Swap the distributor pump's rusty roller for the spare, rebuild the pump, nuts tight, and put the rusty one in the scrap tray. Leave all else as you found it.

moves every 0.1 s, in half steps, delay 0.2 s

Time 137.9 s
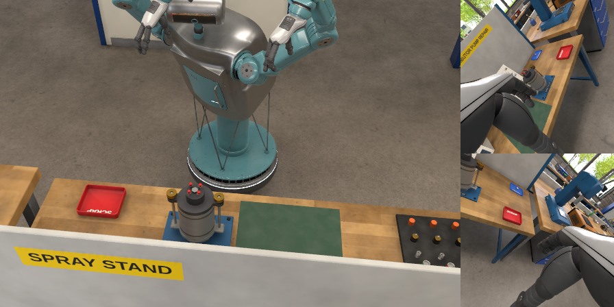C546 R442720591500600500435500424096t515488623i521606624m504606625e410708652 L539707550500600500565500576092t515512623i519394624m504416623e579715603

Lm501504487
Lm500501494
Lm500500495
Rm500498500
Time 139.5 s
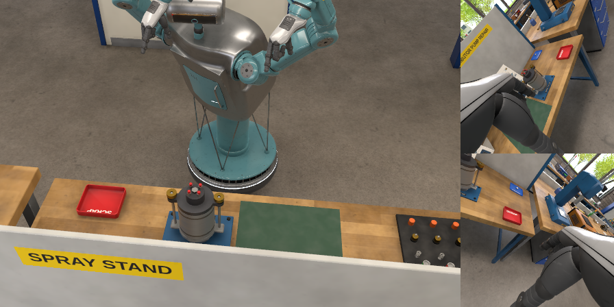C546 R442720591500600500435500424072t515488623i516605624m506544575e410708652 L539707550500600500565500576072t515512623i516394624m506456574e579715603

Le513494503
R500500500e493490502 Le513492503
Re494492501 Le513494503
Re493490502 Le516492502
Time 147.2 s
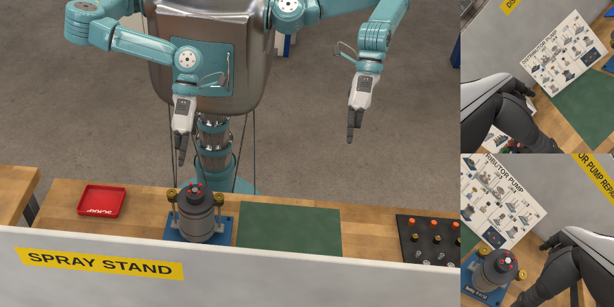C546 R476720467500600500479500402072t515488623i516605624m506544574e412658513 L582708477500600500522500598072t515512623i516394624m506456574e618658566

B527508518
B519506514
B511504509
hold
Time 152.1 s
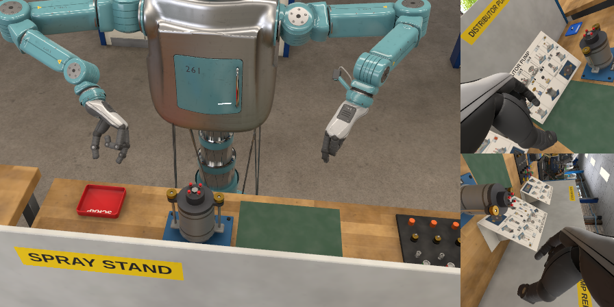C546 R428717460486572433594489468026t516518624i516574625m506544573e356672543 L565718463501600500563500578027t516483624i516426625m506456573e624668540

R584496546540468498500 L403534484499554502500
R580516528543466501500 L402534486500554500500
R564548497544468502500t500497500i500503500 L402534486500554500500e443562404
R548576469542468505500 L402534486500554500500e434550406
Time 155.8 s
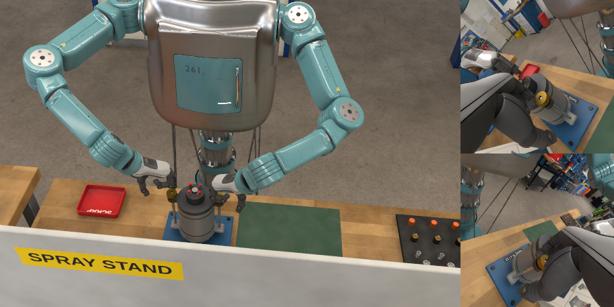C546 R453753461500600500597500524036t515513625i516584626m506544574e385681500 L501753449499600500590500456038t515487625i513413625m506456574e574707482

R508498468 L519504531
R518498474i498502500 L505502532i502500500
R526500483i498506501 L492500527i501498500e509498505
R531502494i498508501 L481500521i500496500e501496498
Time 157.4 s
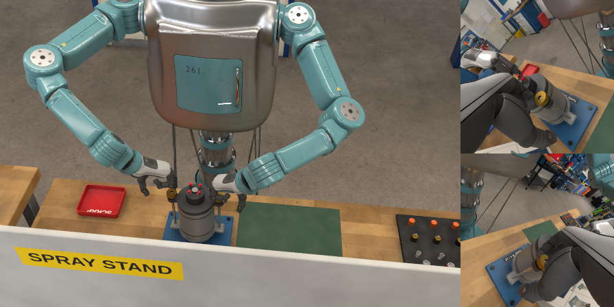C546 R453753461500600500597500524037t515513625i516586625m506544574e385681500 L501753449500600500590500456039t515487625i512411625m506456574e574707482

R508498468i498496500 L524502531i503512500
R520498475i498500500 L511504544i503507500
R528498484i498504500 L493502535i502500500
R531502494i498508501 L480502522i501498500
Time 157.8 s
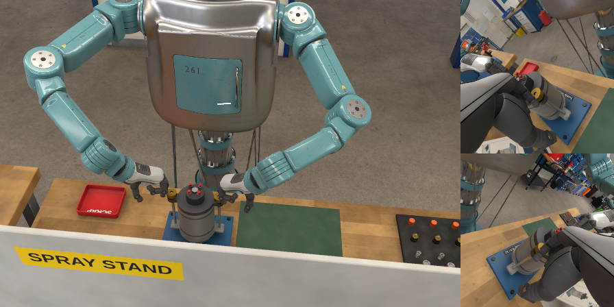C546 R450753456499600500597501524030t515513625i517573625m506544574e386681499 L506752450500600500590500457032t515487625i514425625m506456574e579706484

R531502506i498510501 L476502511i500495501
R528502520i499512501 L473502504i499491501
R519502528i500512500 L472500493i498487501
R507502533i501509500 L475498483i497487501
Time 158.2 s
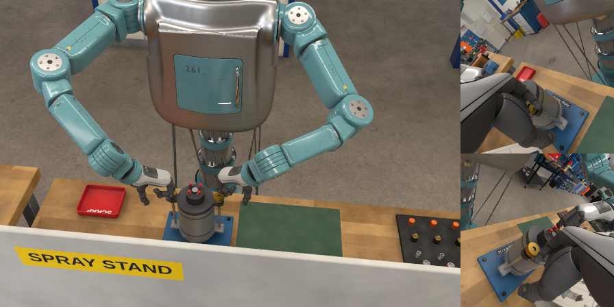C546 R456753453499600499597501523030t515513625i514572625m506544574e390682496 L504753456500600500590500456029t515487625i517431624m506456574e580707485

R494502526 L480498471i497486501
R486502517i502500500 L490500464i497493500
R482500513i501496500e481492511 L504500470i497500499
R477498510i501493500e480492512 L515500478i498502499
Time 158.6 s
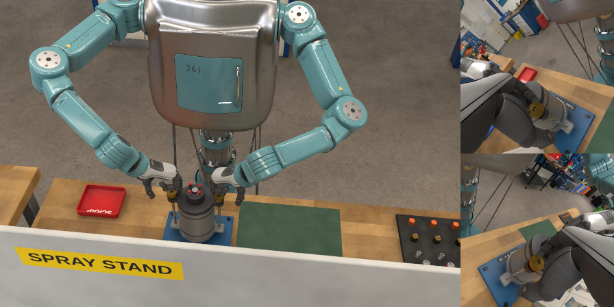C546 R458753459499600499597501523036t515513625i514585625m506544574e388681498 L500753455500600501589500455036t515487625i517417626m506456574e575707483

R474500500i501491500e488498508 L521500486i499505500
R473500486i501491500e492502507 L526498493i500508500
R481500475i500490500e504504498 L530500504i501510501
R492500468i499492500e512504492 L529502518i503512500
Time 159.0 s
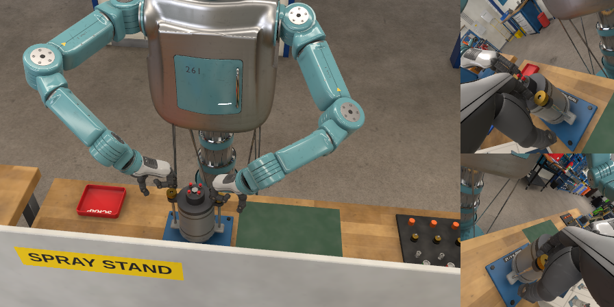C546 R453753461499600500597501524037t515513625i516586625m506544574e384680500 L501753449500600500590500456039t515487625i512410625m506456574e574707482

R508498468 L522502533i503512500
R520498475i498501500 L511504544i503508500
R528498484i498504500 L493502535i502500501
R531500494i497508500 L480502525i501497501
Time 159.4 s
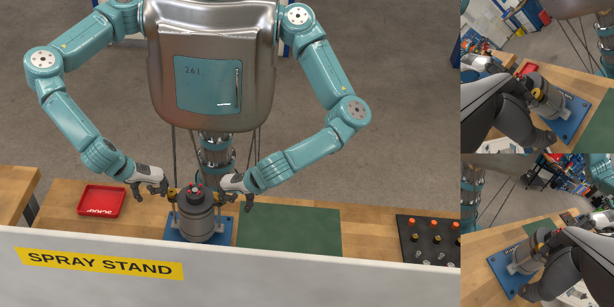C546 R450753456500600500597500524030t515513625i517573625m506544574e386681499 L506752450500600500590500457032t515487625i514425624m506456574e579707484

R531502506i498511501 L474500513i500495501
R528502520i498514501 L472500503i499491501
R519502528i500514501 L472498493i499489500
R511502534i501511500 L474498484i498487500
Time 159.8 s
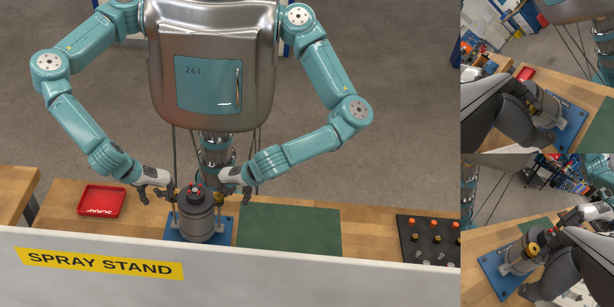C546 R455752453499600499597501523029t515513625i514571625m506544574e390681496 L504753456500600500590500456029t515487625i517429625m506456574e580708485

R508502519 L473498486i496486500
R513502506i501499500 L476498491i495492500
Ri501495500 L490500500i498499500
Li500504500
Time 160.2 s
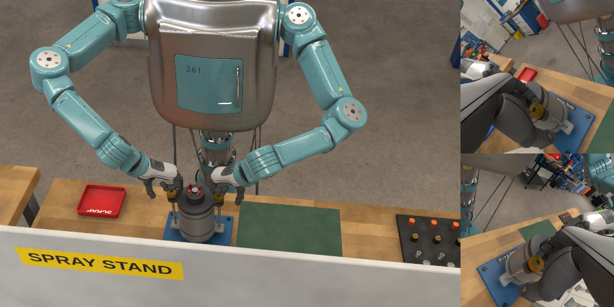C546 R458752459499600499597501523036t515513625i514585625m506544574e389681497 L500752455500600500589500455035t515487625i518418625m506456574e575708483

R502498501i500496500 L499500502i501505500
hold
R498500499i500499500 L501502498
R492500497501500498500 L508502496i500501500
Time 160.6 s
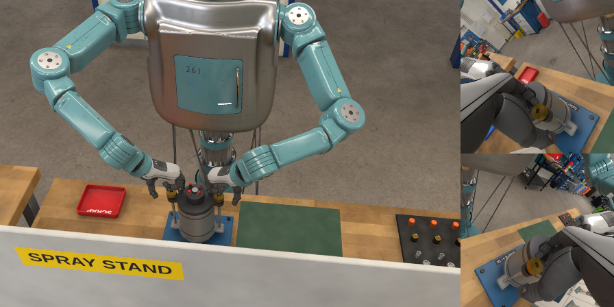C546 R460753459499600500597501524034t515513625i515581625m506544574e390681496 L498752455500600500590500456036t515487625i514417625m506456574e574708482

R484500498e495498503 L513502493
R482500503 L507500485
R483500512 L503500477
R480502515 L507500475i500505500
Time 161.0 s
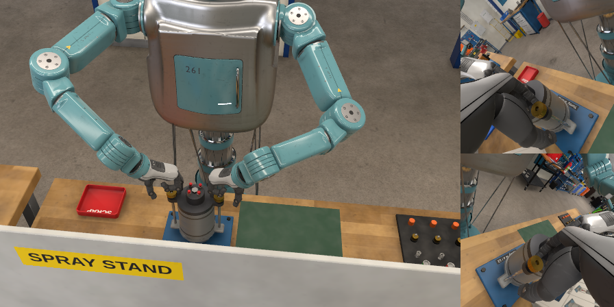C546 R459753459500600500597500524034t515513625i515582625m506544574e389681497 L499753454500600500590500456035t515487625i515418625m506456574e575708483

R473502509i501494500 L514500476
R471500498i501492500 L522500482i501508500
R473500486500500500500i500491500 L530500491i501509500
R481500475i499490500 L532502505i502510500
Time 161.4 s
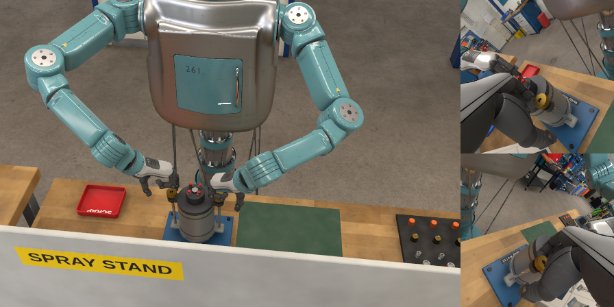C546 R455752461500600500597500524036t515513625i515586625m506544574e385680499 L500753450500600500590500456037t515487625i514414625m506456574e573707482

R491500467 L528502517e531496512
R506500467 L519502531i503506500
R520500475i498501500 L507502533
R525500484i498505500 L491502531i502497501
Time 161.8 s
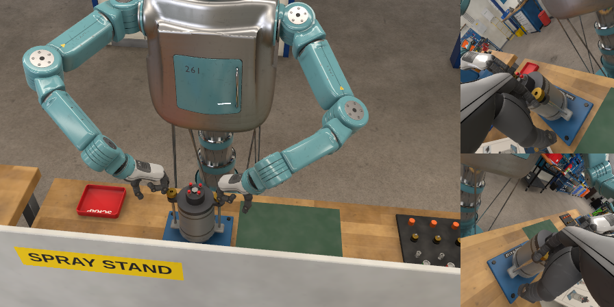C546 R450752457501600500597499524031t515513625i517574625m506544574e385682500 L505752449500600500590500457032t515487625i514424625m506456574e578707483

R529502495i498508500e521496486 L481502523i501495501
R529502508i498510500 L473502514i500492501
R526502518i499512500 L471502505i499490500
R516502525i500511500 L472500493i499488500
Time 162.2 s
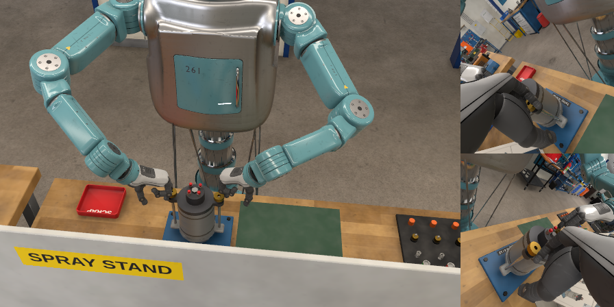C546 R454752453501600500597499524029t515513625i515571625m506544574e390682497 L505752455500600500590500456030t515487625i517429625m506456574e581707485

R506502531i501507500 L474498482i498488500
R494500526 L478498473i497489500
R487500520i502500501 L491500470
R482500513i502497501 L506500474i497501500
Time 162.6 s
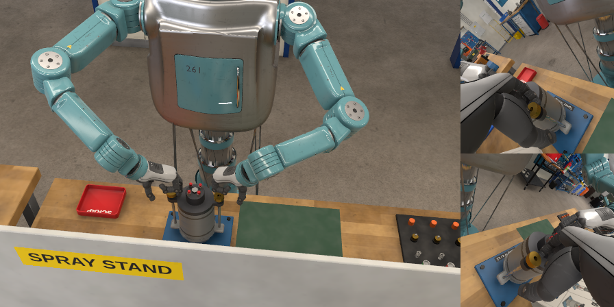C546 R458752457500600500597500523035t515513625i513584625m506544574e389681497 L501753456500600501589500455034t515487625i519421625m506456574e576708483

R477500510i502494501 L513500480i498503500
R473500499i501492500 L521500483i498506500
R474502487i500492500 L527500491i499508500
R481500475i499491499 L530500504i501510500
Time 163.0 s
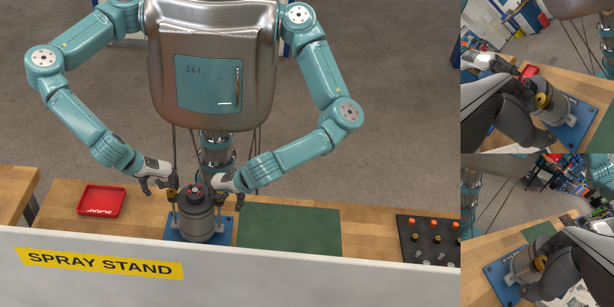C546 R455752461500600500597500524037t515513625i516587626m506544574e385681500 L500752450500600500590500456039t515487625i514411625m506456574e574707482

R492500468i499492499e514498488 L529502518i502511500
R507498465 L521502532i503512500
R521498473i497500500 L510504542i503506500
R528500484i497504501 L491504537
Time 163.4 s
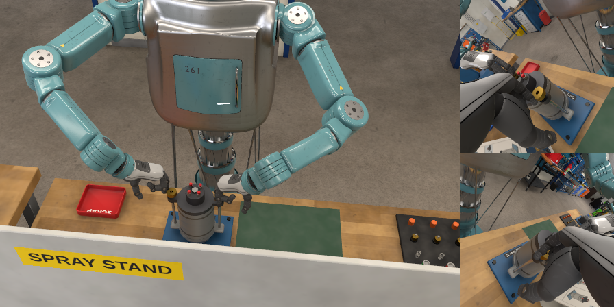C546 R450752457501600501597499524032t515513625i517576625m506544574e385681500 L505752448500600499591500458035t515487625i513419625m506456574e578707483

R531502494i497508501 L479502527i501496501
R531502506i498511501 L473502514i500493501
R526502518i499512501 L471502505i499489502
R517502526i500511500 L469502494i498486502
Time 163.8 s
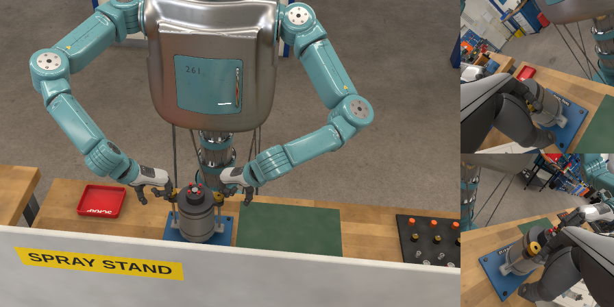C546 R454752453501600500597499524029t515513625i515571625m506544574e390682496 L505752455500600500590500456029t515487625i517430624m506456574e580708485

R505502529i501507500 L472500483i498485501
R493500522i501502500 L478500473i498484500
R488502516i501498500 L489500466i497492499
R483502512i501495500 L504500473i497499499e492488491
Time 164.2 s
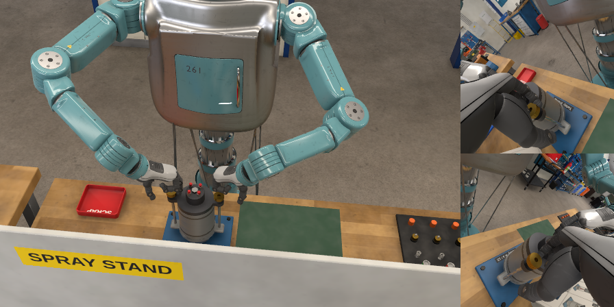C546 R458752457500600500597500524035t515513625i513584625m506544574e389681497 L501752456500600501589500455031t515487625i519426626m506456574e576708483

R477500510i501493500 L513498480i497503500
R473500499i501492500 L520500485i498506500
R474500484i500492500e495496503 L525502491i500509500
R483500474i499494500 L529502505i501510500
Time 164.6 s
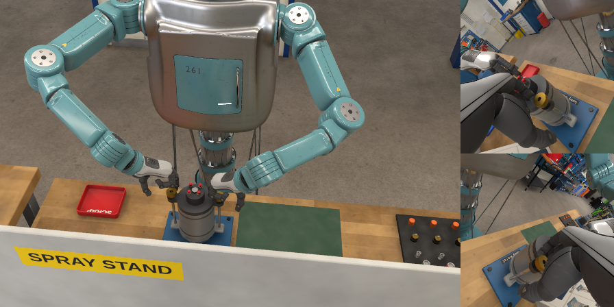C546 R455752461500600500597500524036t515513625i515586625m506544574e385681500 L500752449500600500590500456039t515487625i514410625m506456574e574706481

R495500468 L530502516i503511500
R510500472 L524504531i503511501
R520500478i499503500 L509504540i503505500
R527500486i499506500 L491502534
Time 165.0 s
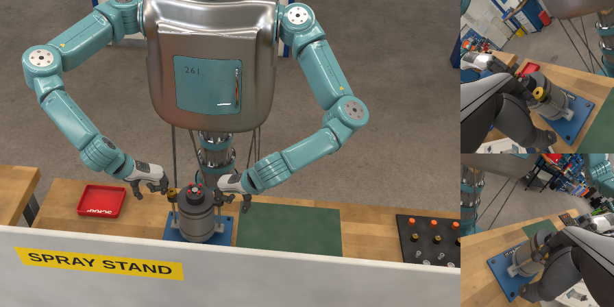C546 R450752457501600500597499524031t515513625i516575625m506544574e385681499 L505752448500600499590500457035t515487625i513419625m506456574e578706483

R532502495i499509500 L479502524i501497500
R537502504i499511501 L474500513i500494501
R537502511i500510501 L472500503i499492501
R524502524e500490500 L472498493i498491501
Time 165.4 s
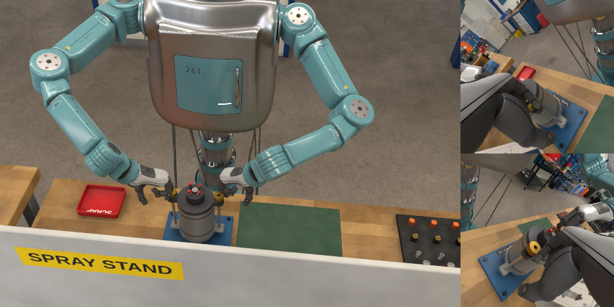C546 R455752453501600500597499523031t515513625i515574625m506544574e390682496 L505752455500600500590500456030t515487625i517428624m506456574e581707485

R510500529i501500500e491486505 L475500483i498494500
R502500520i501497500 L479500488i497499500
R503500510 L483500502i498502500
L491500505i499503500
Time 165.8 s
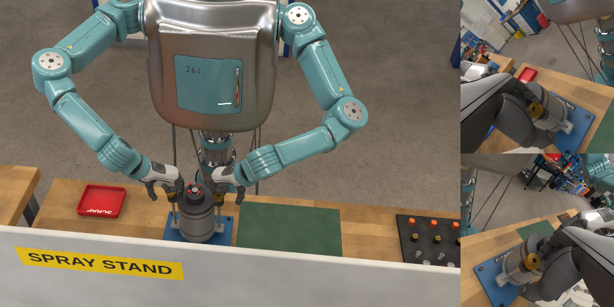C546 R460752458500600500597500524035t515513625i515584626m506544574e390680496 L500752454500600500590500455036t515487625i516416626m506456574e576708483

hold
Li501502500
L499500502
L502500501
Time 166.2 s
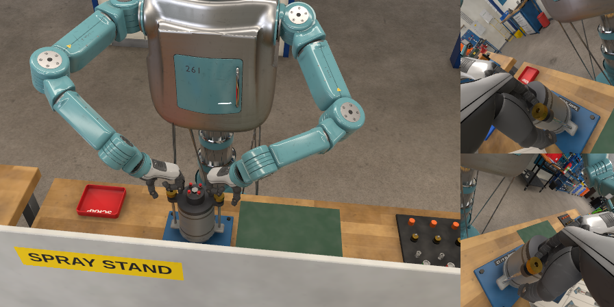C546 R460752459500600500597500524034t515513625i515581626m506544574e390680496 L497752454500600500590500456035t515487625i514419626m506456574e574708482

L508500496
L513500493
L511500486
L506500479
L507500475i500505500
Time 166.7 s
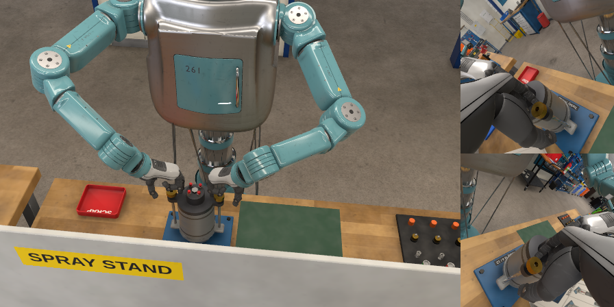C546 R460752459500600500597500524034t515513625i515581626m506544574e390680496 L499752454500600500590500456035t515487625i515418626m506456574e575708483

L513500477i500506500
L522500485i501507499
L529500495i502507499
L531502506i502507500
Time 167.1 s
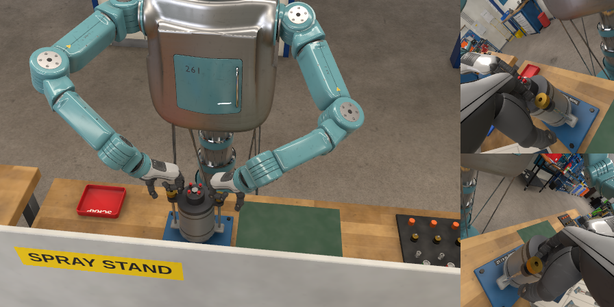C546 R460752459500600500597499524034t515513625i515581626m506544574e390680496 L500752449500600500590500456036t515487625i514416626m506456574e574707482

L526504518i502505500
R500500500 L515502530i502501500
L504502534i502498500
L490502528i501496501
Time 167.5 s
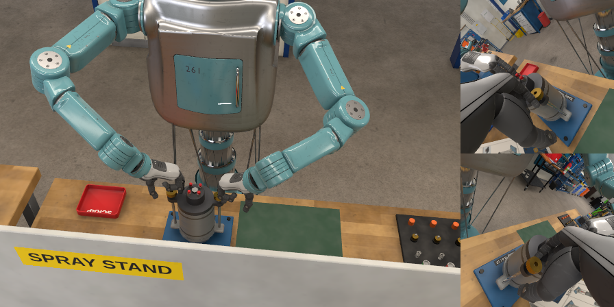C546 R460752459500600500597500524034t515513625i515581626m506544574e390680496 L506752449500600500590500456032t515487625i515425625m506456574e578707483

L482502519i500496501
L476500511i499496501
L473498502i499496500
L475498490i499496500
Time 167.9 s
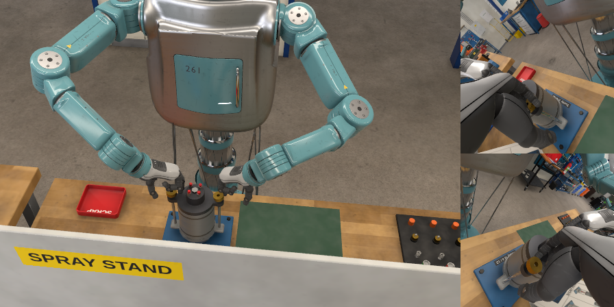C546 R460752459500600500597500524034t515513625i515581626m506544574e390680496 L505752455500600500590500456032t515487625i517423625m506456574e580708485

L481500482i498498500
L483500489i498501500
L483500502e492496494
Li500503500
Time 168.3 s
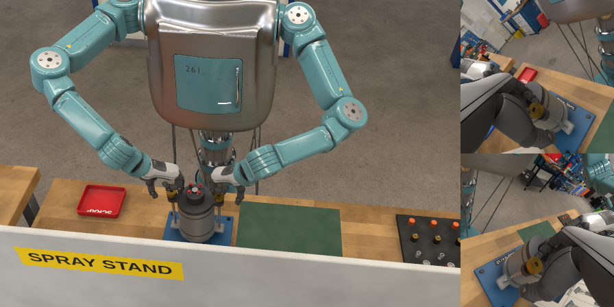C546 R460752459500600500597500524034t515513625i515581626m506544574e390680496 L500752455500600500590500456036t515487625i516417626m506456574e576708483

hold
L500500500
hold
Rt500502500i500498500 Lt500498500i500503500
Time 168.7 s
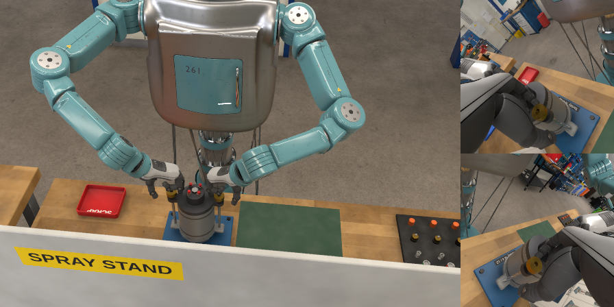C546 R460752459500600500597500524034t515513625i515581626m506544574e390680496 L497752455500600500590500456034t515487625i515420626m506456574e575708482

R503500502t500504500i500495500 L496500502t500496500i500506500
R508498503t500504500 L493498502
R510498503t500504500i500495500 L492498504t500495500i500506500
R510500503t500504500i500494500 L492500504t500496500i500507500
R509500502t500504500i500494500 L495500503t500495500i500507500
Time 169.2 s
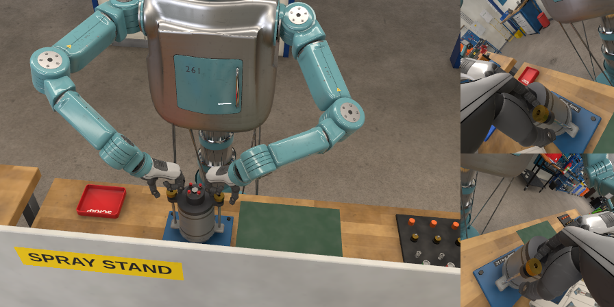C546 R461752459500600500597500524028t515516625i516576626m506544574e390680496 L496752455500600500590500456029t515484625i515425626m506456574e574708482

Rt500504500i500494500 L496500502t500495500i500507500
Rt500504500i500494500 Lt500495500i500507500
Rt500505500i500493500 Lt500494500i500507500
Rt500505500i500493500 Lt500494499i500502499
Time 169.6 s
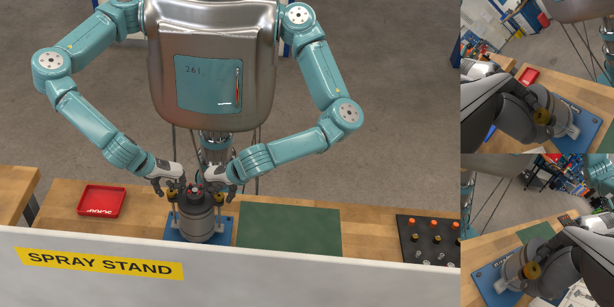C546 R462752459500600500597500524021t515521625i516570626m506544574e391680496 L495752456500600500590500456019t515478625i515432626m506456574e574708482

Rt500505500i500498499 Lt500494499
Rt500505500 Lt500495500
Rt500501500i500495499 Lt500501500i500502500
Rt500506498i501489498m500500499 Lt500496499i501508498m500500499
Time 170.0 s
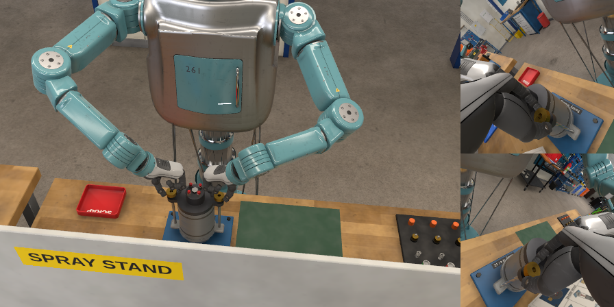C546 R463752459500600500597499524014t516526625i515566626m506544574e391680496 L495752456500600500590500456012t515472624i515434626m506456574e573708482

Rt500511497i502483496m500500497 Lt501490497i502514496m500500497
Rt501516496i503480494 Lt502485496i503518495
Rt501515496m500500497 Lt501486496m500500497
R498498499m500500497 L500496500t501486496m500500497
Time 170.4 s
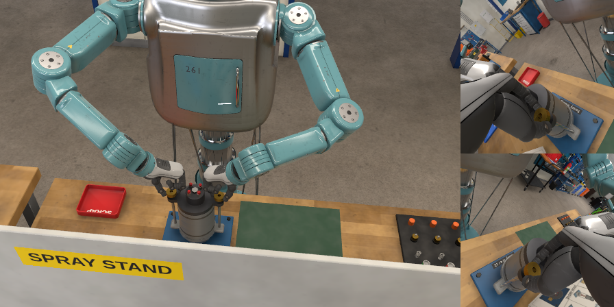C546 R463752459500600500597499524012t516527624i515565626m506544573e391680496 L495752456500600500590500456011t515471624i515435625m506456573e573708482

R498494499m500500497 L500492500m500500497
R498488499m500500497 L501490498m500500497
R498484499499500502500 L501486498m500500497
R498480499m500500497 L502480501
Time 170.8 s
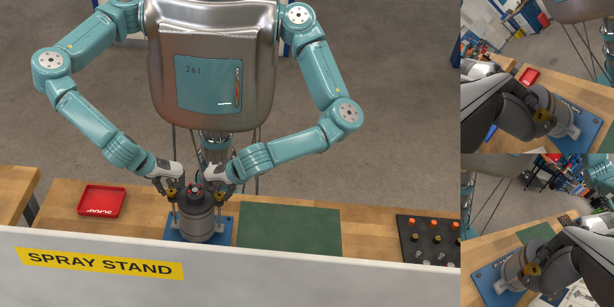C546 R463751459500600500597500524011t516527624i516564626m506544569e391680496 L495751456500600500590500456010t515471624i516435626m506456569e573708482

R498476499 L502476501t502486496m500500497
R502476501t500511497i501487496m500500497 L500476500
R502480501t500507498i501492498m500500497 L498480499m500500497
R500486500m500501498 L500488500
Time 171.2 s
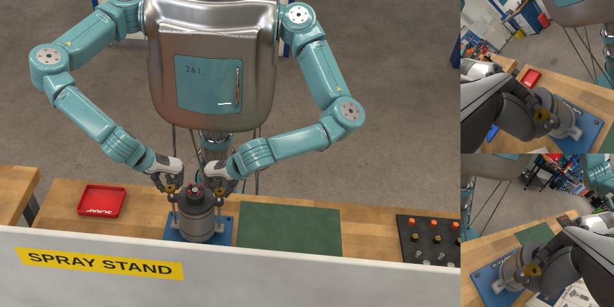C546 R462747459500600500597500524012t516527624i516563626m506544566e390678496 L495747456500600500590500456010t515471624i516436626m506456565e574706481

L500494500
hold
hold
hold
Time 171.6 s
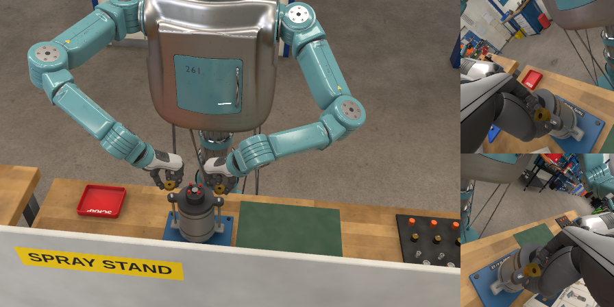C546 R462744459500600500597500524013t515526624i516563626m507545563e390676496 L495744456500600500590500456010t516471624i516436626m506456563e574705481

R488500503500504500500 L513500500500496500500
R471504508500510500500e475492516 L532504502500490500500
R446512513500520500500e454490532 L557514505500480500500
R427524521500528500500e435498550 L578526508500472500500
R425546527500536500500e435510556 L582548516500464500500
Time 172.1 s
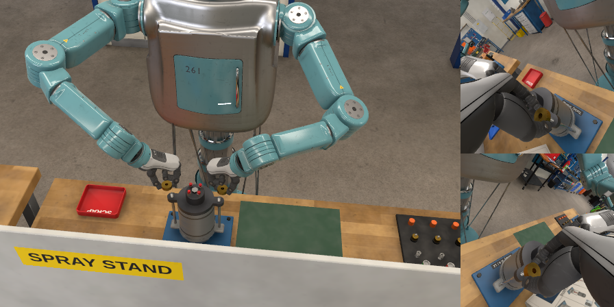C546 R459745460500600500598500521013t515526624i516563626m507545563e387676498 L498745456500600500591500459010t516471624i516436626m506456563e577705482

R435572530501540498500t501510498i501490497e446520552 L570572528502460501500
R460590527501540498500t501512498i501488497e468522534 L545590533500460500500
R482602526502538501500t501510498i501490497 L524602537500464500500
R495606522500536503500t501512498i501489497e502536501 L510604539500466500500
